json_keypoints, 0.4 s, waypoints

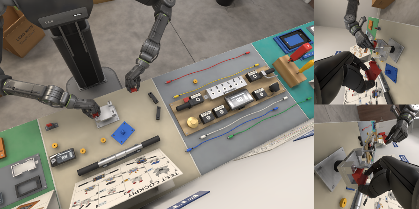R 483 -40 105, 62 13 -77, -2 99 15, 12, tips 13 23 104, 14 56 105, 5 38 53, -9 36 47, -18 35 42. L 463 167 173, 65 -15 -74, 3 99 -17, 11, tips 13 -24 104, 13 -57 105, 6 -38 53, -8 -35 47, -18 -35 43. Base. Camera 866 8 1015, -32 25 -92, 43 90 9
{"right": {"points": [408.9, -55.7, 197.9, 483.8, -55.9, 102.7, 483.1, -24.6, 107.4], "thumb": [13.0, 22.8, 103.9], "index": [13.8, 56.0, 105.0], "middle": [5.5, 37.9, 52.6], "ring": [-8.5, 35.9, 47.1], "little": [-18.1, 35.0, 42.5]}, "left": {"points": [384.3, 184.7, 261.8, 463.3, 182.1, 170.3, 462.3, 151.5, 175.5], "thumb": [13.3, -23.6, 103.8], "index": [13.3, -56.9, 104.9], "middle": [5.5, -37.8, 52.6], "ring": [-8.0, -35.1, 47.1], "little": [-18.4, -35.0, 42.7]}, "base": [0.0, 0.0, 0.000]}

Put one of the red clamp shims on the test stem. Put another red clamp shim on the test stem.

{"right": {"points": [412.6, -56.7, 197.0, 482.1, -51.3, 98.8, 481.8, -31.5, 101.7], "thumb": [16.8, 50.0, 92.8], "index": [17.3, 29.0, 92.9], "middle": [5.4, 37.4, 53.3], "ring": [-8.6, 36.1, 47.1], "little": [-17.8, 35.0, 42.4]}, "left": {"points": [384.6, 184.8, 261.7, 463.4, 176.7, 171.1, 462.7, 157.0, 174.5], "thumb": [15.6, -49.0, 93.6], "index": [17.3, -29.5, 93.5], "middle": [5.5, -37.3, 53.3], "ring": [-8.1, -35.2, 47.0], "little": [-18.2, -35.1, 42.6]}, "base": [0.0, 0.1, 0.000]}
